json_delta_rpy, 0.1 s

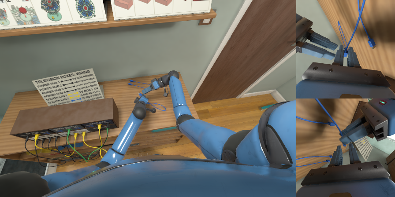R 584 -73 137, 1 82 -57, -52 49 70, 24. L 557 -52 106, 81 -19 -56, -35 62 -70, 17. Base. Camera 98 -12 833, 52 -9 -85, -17 -99 0

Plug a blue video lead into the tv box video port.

{"right": {"position": {"x": -0.2, "y": -2.2, "z": 1.7}, "grip": 0.22}, "left": {"position": {"x": -7.2, "y": 9.1, "z": 0.9}, "rotation": {"roll": 0.7, "pitch": 0.9, "yaw": 0.5}, "grip": 0.00}}
